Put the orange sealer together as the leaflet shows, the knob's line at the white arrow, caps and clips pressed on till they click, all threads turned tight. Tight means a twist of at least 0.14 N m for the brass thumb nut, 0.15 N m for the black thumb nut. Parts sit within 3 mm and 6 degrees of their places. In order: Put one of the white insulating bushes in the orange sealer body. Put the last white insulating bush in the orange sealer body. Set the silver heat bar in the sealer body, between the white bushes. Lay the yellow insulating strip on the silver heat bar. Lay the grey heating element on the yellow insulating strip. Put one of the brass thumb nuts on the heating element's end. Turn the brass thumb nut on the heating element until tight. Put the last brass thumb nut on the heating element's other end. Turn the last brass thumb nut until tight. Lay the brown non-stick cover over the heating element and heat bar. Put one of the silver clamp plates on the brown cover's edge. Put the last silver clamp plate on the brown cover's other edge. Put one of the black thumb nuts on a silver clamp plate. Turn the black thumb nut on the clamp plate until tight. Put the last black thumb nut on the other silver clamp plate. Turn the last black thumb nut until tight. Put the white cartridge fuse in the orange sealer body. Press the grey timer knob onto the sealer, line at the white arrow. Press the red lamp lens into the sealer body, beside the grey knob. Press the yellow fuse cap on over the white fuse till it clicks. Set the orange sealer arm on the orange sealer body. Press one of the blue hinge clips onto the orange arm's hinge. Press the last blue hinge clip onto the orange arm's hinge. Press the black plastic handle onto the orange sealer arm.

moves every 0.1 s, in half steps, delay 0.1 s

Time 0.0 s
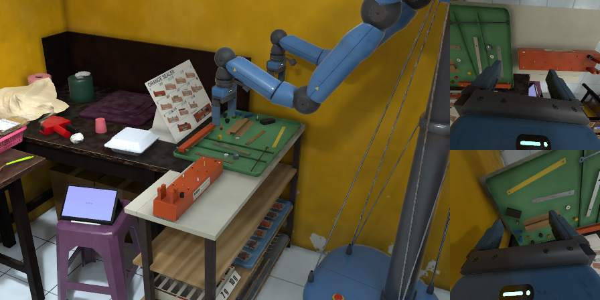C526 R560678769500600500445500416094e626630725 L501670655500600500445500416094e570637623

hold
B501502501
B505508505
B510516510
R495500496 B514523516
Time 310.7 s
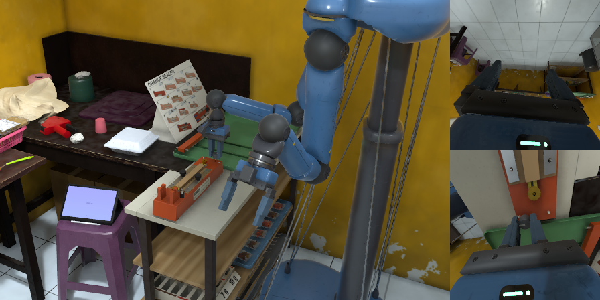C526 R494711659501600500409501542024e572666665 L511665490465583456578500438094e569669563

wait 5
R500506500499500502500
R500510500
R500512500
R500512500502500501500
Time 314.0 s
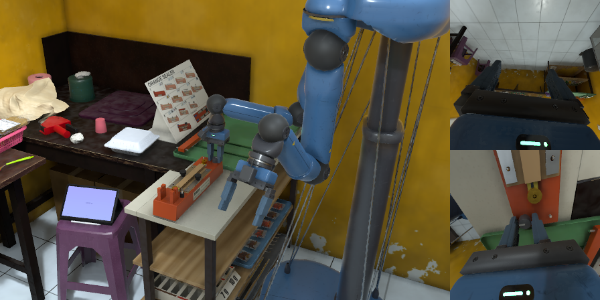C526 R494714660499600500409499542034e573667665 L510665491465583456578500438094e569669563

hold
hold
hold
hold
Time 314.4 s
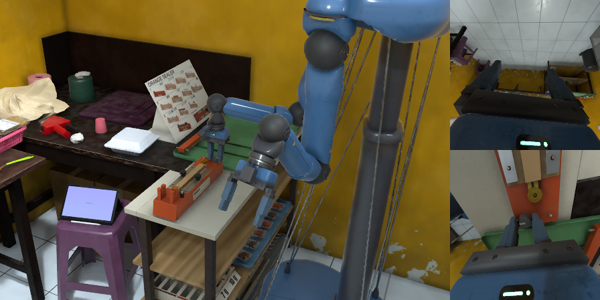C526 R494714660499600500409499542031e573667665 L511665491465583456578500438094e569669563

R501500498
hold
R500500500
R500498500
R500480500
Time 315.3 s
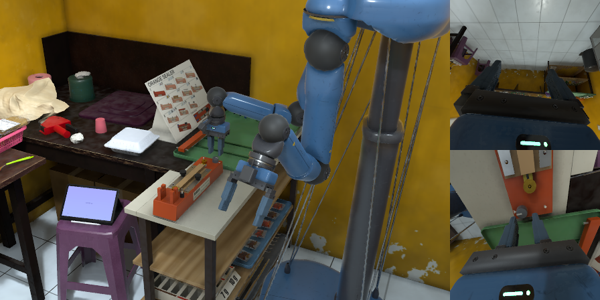C526 R494708665499600500409499542031e573666665 L511665490465583456578500438094e569669563

R504496598500500500495
R503500602
R505500602
R505502602
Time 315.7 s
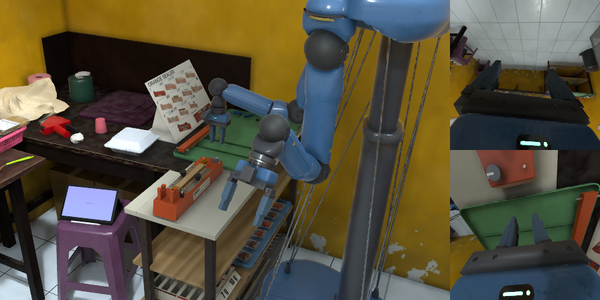C526 R495707686499600499409499542031e572666670 L511665491465583456578500438094e569669563

R506504600
R506504600
R506504600
R505504602
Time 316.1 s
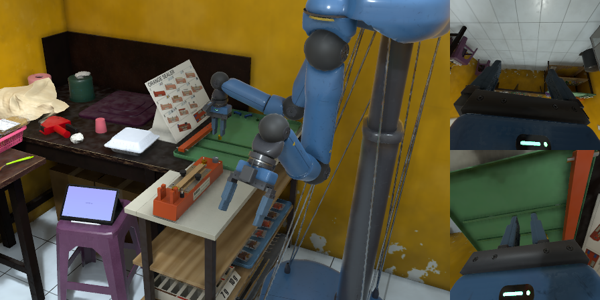C526 R496708709499600499409500542026e569665677 L511665490465583456578500438094e569669563

R505504602
R503504602
R504506600
R506506600
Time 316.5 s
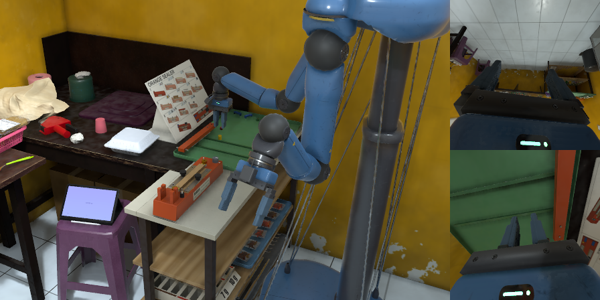C526 R497709732499600499409500542026e564661686 L511665490465583456578500438094e569669563

R506506600
R504504600
R505504596
R504504585
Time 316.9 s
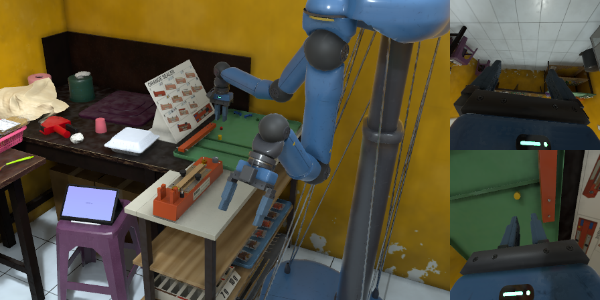C526 R499711754499600499409500542026e559655699 L511665491465583456578500438094e569669563

R503504570
R501502551
R500502532
R501500515
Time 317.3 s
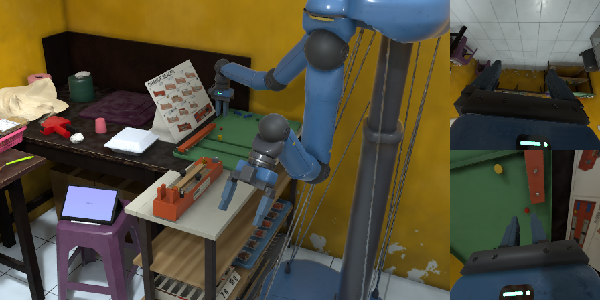C526 R499712768499600500409500542026e554647709 L511665491465583456578500438094e569669563

R501498504
hold
hold
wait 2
R500504500 L500504500
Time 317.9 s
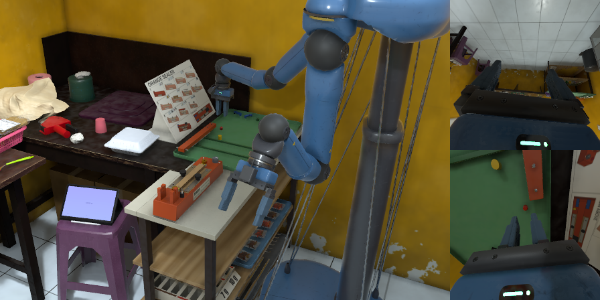C526 R499712769499600500409499542026e554646711 L511665491465583456578500438094e569669563

R500516500e497514501 L500514500e500516500
R500526500e500528500 L502526501e499530497
R500524500e500530500 L500524500e497530497
R500512500e500514500 L500512500e499516497
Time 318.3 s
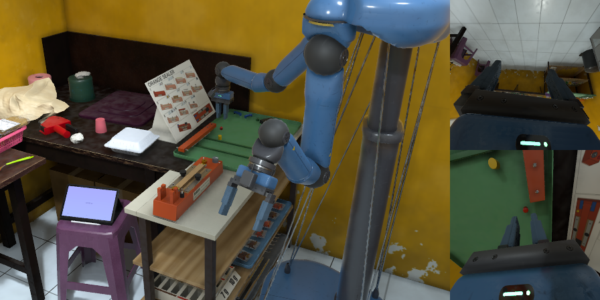C526 R499716769499600500409499542026e554649711 L511669491465583456578500438094e569672563

hold
hold
R501504498501502498500
R499508497
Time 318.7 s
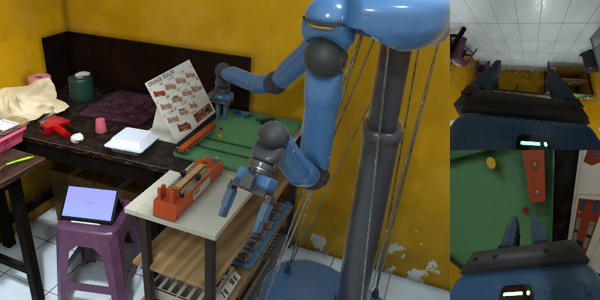C526 R500717769499600500410499543026e554651711 L511670491465583456578500438094e569674563

R498508499
R498506499
R500504500
R500504500
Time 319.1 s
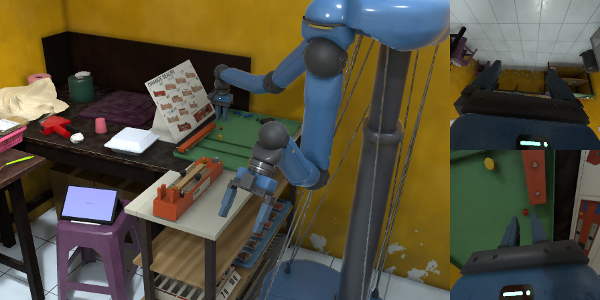C526 R499719769500600500410500543026e553651711 L511670491465583456578500438094e569674563

hold
hold
R500500500
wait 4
R500518500
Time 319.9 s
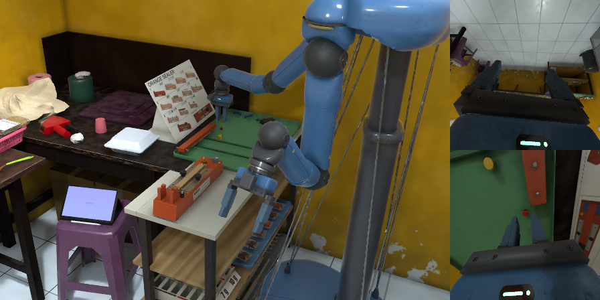C526 R499719769500600500410500543026e553651711 L511670491465583456578500438094e569674563

R498536499
R498536499
R499530502
R500526500
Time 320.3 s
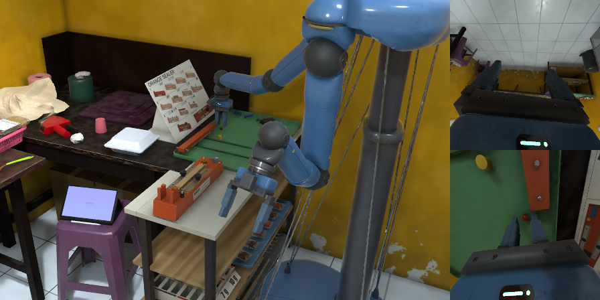C526 R499726769500600500410500543026e552649712 L511670491465583456578500438094e569674563

R500520500
R500510500
hold
hold
